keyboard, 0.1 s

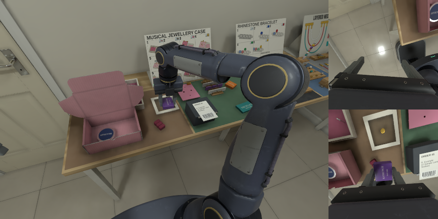R 15 461 466, 0 100 0, 98 0 18, 48. L -521 389 203, 0 100 0, 100 0 -8, 110. Base. Camera 1418, 0 74 68, 100 0 0

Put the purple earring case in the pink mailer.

R> a26 f2 s10 q1 x10
